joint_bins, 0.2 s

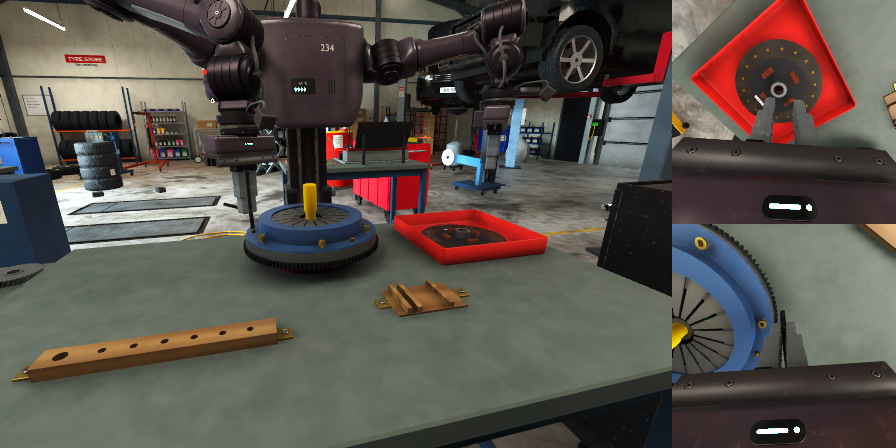R joints 109 38 -121 101 -68 10 -63, 493 -186 999, 2 0 -100, 56 -83 1, 5. L joints 122 70 -124 112 -83 9 0, 423 350 1046, 0 0 -100, 77 -63 0, 20. Torso joints 806. Base. Camera 1068 -154 1135, -93 21 -29, 22 98 -1

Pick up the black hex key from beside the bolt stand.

136 145 128 174 125 118 109 0 128 128 128 128 128 128 128 46 128 128 128 128
